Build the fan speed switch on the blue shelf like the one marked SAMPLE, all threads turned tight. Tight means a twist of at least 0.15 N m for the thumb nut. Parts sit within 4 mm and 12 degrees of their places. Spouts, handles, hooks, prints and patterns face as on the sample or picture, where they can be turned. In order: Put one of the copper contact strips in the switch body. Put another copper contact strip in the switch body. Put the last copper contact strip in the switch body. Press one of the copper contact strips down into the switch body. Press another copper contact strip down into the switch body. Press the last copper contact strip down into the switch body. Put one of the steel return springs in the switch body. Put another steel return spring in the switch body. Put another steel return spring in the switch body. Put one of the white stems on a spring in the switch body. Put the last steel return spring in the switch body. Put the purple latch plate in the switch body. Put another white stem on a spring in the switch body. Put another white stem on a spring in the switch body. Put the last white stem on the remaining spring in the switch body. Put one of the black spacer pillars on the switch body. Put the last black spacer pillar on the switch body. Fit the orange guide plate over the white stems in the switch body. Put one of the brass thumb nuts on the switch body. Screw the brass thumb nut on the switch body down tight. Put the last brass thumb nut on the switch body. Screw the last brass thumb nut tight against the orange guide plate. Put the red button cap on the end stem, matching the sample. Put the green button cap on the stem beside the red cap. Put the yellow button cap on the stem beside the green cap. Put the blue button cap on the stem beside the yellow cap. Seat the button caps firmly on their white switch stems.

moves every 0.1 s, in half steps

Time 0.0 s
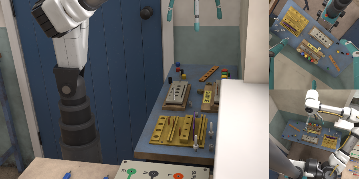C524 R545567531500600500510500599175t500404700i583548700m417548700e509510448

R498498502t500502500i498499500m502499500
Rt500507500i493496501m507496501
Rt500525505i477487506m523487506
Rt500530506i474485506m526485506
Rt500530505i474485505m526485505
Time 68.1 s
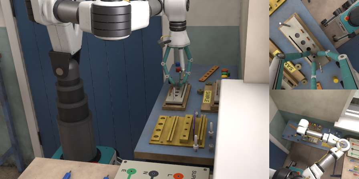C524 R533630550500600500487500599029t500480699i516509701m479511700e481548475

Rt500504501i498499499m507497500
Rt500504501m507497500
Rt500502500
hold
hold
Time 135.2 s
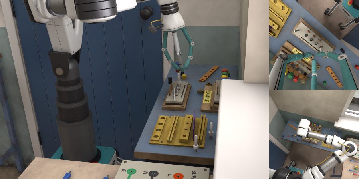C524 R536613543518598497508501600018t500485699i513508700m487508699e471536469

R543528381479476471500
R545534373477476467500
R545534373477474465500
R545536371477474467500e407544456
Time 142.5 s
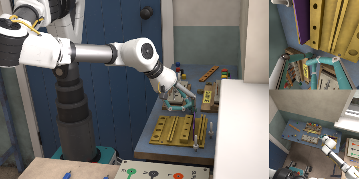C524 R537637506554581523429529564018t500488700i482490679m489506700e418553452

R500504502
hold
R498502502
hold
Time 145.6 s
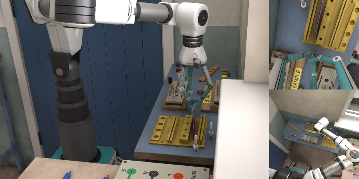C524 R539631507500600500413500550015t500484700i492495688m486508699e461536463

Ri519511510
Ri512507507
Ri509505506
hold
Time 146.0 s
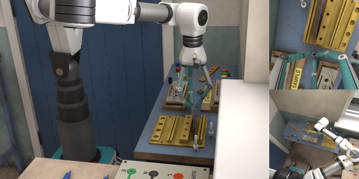C524 R539631507500600500413500550016t500485700i510506697m487508699e461536463

hold
hold
R498508502
R498518502
R498526502
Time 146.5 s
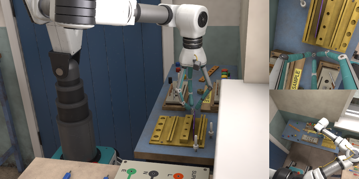C524 R539633507500600500413500550018t500485700i513507700m487508699e461537463

R500526502
R500518502
hold
hold
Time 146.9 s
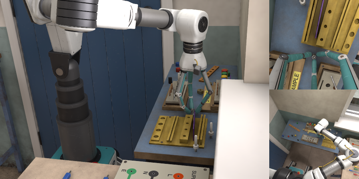C524 R539636507500600500413500550018t500485700i513507700m487508699e462538463

hold
R498498502
hold
Rt500507500i494497500m506496500
hold
Rt500505500m505497500
Rt500504499i496497499m505497499
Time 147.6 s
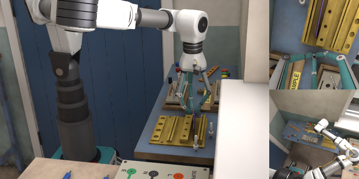C524 R539636507500600500413500550010t500489700i510506700m490506700e462539463

Rt500506498i494496498m507495498
Rt500508498i492494498m510494498
Rt500509497i490493497m512493497
Rt500510496i489492496m514492495
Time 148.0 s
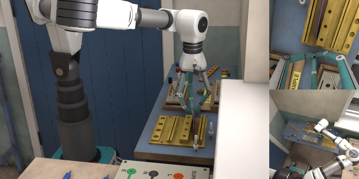C524 R539636507500600500413500550009t500490700i510505701m491506701e462538463

Rt500511495i487491494m515491493
hold
hold
hold
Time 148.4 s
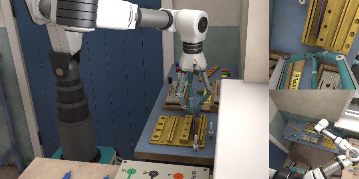C524 R539636507500600500413500550008t500490699i510505700m491506700e462538463

R498484502e498492500
R498468504e494480500
R494442514500496498500
R487424528500492500500
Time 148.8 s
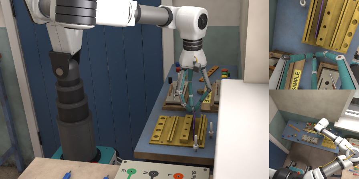C524 R539634507500600500413500550008t500490699i510505700m491506700e461536463

R475418551500484500500
R466424571498478500500
R458436587498472500500
R454450593500470500500
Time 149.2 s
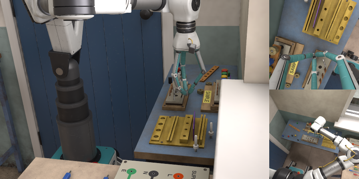C524 R534621516501600499408501540008t500490699i510505700m491506700e461531464

R458478585500474502500
R464506571500478502500e520494511
R475532549500484502500e518504508
R483546534
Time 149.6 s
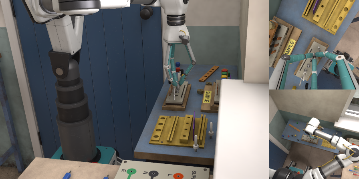C524 R529619527500600499404500529008t500490699i510505700m491506700e464529466

R490548518
R494542510502498500500
R498528504
R498514502
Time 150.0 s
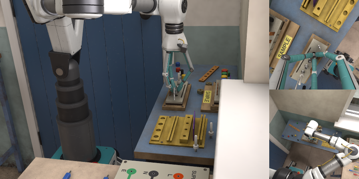C524 R527626530499600500403500526008t500490699i510505700m491506700e466532466

hold
hold
hold
R500502504498500500500
hold
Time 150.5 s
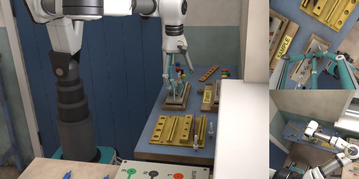C524 R527628530500600500403500526008t500490699i510505700m491506700e466533466

R500504504498500502500
hold
R500502502
R500500502498500500500
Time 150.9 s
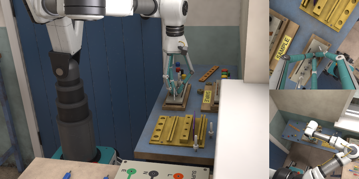C524 R528629530499600499403499526008t500490699i510505700m491506700e467533467

hold
R500498502
R500498504
hold
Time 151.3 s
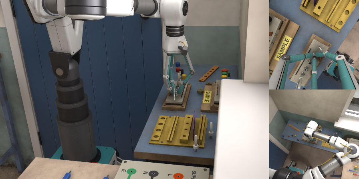C524 R528629530499600498403499526008t500490699i510505700m491506700e467533467

R498498506
hold
R496498502
R496498500
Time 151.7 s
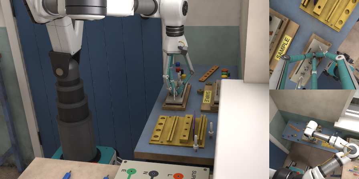C524 R528629530499600498403499526008t500490699i510505700m492506700e467533467

R496498498
R498498498
R502498500
R504498502
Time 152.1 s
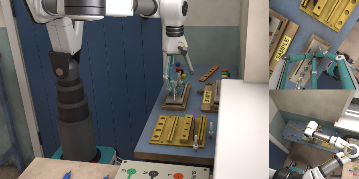C524 R528629530499600498403499526008t500490699i510505700m491506700e467533467

R504498504
R502498506
R498498506
R496498506
